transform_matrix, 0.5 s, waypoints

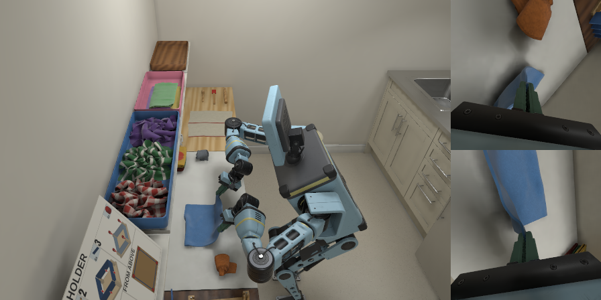R 474 -78 107, 58 2 -82, 82 -4 58, 3. L 472 154 104, 58 2 -81, 77 32 56, 3. Base. Camera 520 1128 1348, -5 -78 -62, -100 5 2
right matrix: 0.021 0.816 0.578 0.474 0.999 -0.042 0.023 -0.078 0.043 0.577 -0.816 0.107; gripper: 0.003
left matrix: -0.271 0.768 0.580 0.472 0.948 0.316 0.024 0.154 -0.165 0.557 -0.814 0.104; gripper: 0.003
base: 0.000 0.000 0.000

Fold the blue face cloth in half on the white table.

right matrix: 0.022 0.846 0.532 0.445 0.999 -0.042 0.026 -0.078 0.044 0.531 -0.846 0.081; gripper: 0.005
left matrix: -0.270 0.773 0.574 0.443 0.949 0.313 0.024 0.154 -0.161 0.551 -0.819 0.078; gripper: 0.005
